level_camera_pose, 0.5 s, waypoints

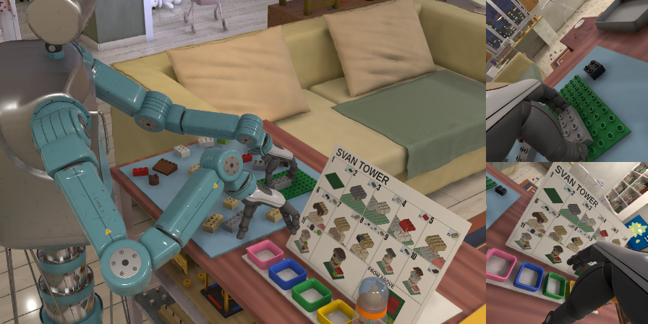R 57 863 1184, 0 100 0, 97 0 25, 96, tips 15 -12 123, 21 106 124, 4 106 125. L 117 1017 1644, 0 100 0, -83 1 -56, 58, tips 14 -10 124, 20 -82 125, 4 -83 125. Base. Camera 1852, 0 50 87, 100 -1 0
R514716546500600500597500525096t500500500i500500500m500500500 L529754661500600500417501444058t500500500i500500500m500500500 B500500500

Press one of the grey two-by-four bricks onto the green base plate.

R515716546 L529755661500600500417500444063t500503500i500498500m500497500
